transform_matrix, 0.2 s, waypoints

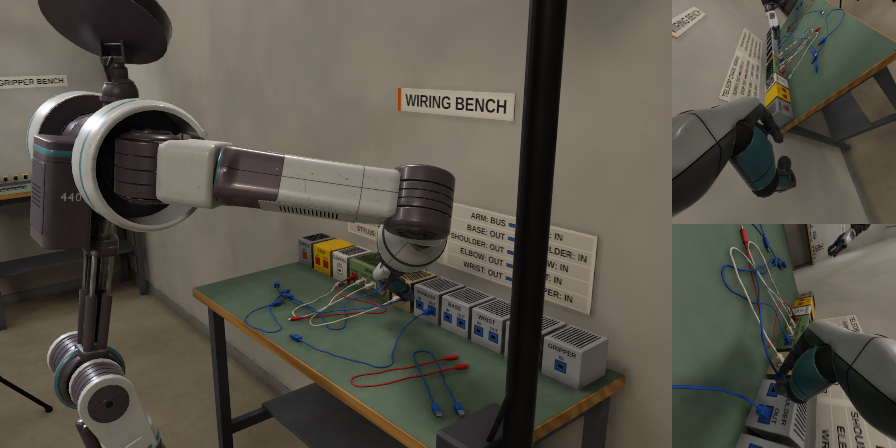R 733 -109 88, 66 0 -75, 2 100 2, 2, tips 21 42 153, 24 73 156, 9 55 79. L 655 752 205, 37 10 -92, -27 96 0, 15, tips 25 -34 133, 26 -83 135, 8 -54 93. Base. Camera -370 -1276 739, 58 77 -27, 80 -60 -2
right matrix: -0.754 0.022 0.657 0.733 0.028 1.000 -0.002 -0.109 -0.656 0.016 -0.754 0.088; gripper: 0.002; thumb: 0.021 0.042 0.153; index: 0.024 0.073 0.156; middle: 0.009 0.055 0.079
left matrix: -0.889 -0.272 0.369 0.655 -0.253 0.962 0.100 0.752 -0.382 -0.005 -0.924 0.205; gripper: 0.015; thumb: 0.025 -0.034 0.133; index: 0.026 -0.083 0.135; middle: 0.008 -0.054 0.093
base: 0.000 0.000 0.000

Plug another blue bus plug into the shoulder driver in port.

right matrix: -0.759 0.019 0.651 0.738 0.026 1.000 0.001 -0.110 -0.651 0.017 -0.759 0.088; gripper: 0.000; thumb: 0.022 0.049 0.151; index: 0.025 0.065 0.152; middle: 0.009 0.055 0.080
left matrix: -0.886 -0.265 0.381 0.655 -0.246 0.964 0.099 0.753 -0.394 -0.006 -0.919 0.207; thumb: 0.025 -0.033 0.134; middle: 0.009 -0.054 0.092
base: 0.000 -0.001 -0.001
